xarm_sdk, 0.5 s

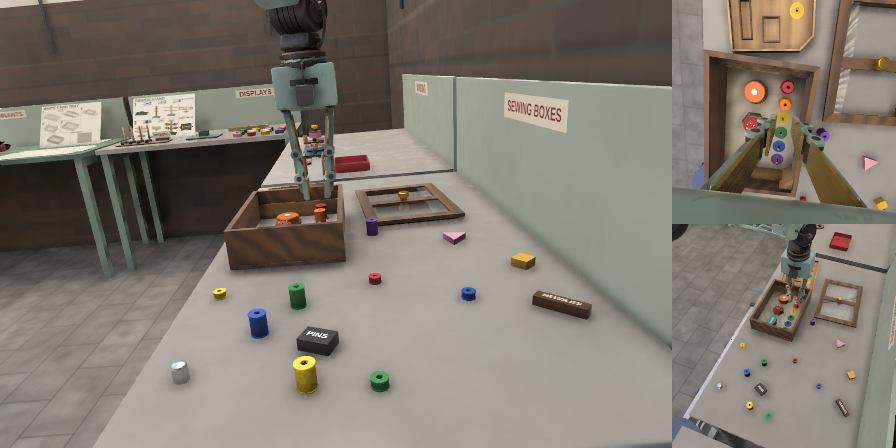R 846 -456 103, 0 0 -100, -1 -100 0, 30. Base. Camera -100 -518 328, 95 3 -31, 0 -100 -9
arm.set_servo_cartesian([845.8, -456.2, 103.5, 179.7, -0.2, -0.4])
arm.set_gripper_position(144)
base.move(0.0, 0.0, 0.0)

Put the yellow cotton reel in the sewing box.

arm.set_servo_cartesian([718.2, -455.2, 120.6, 180.1, 0.2, -0.4])
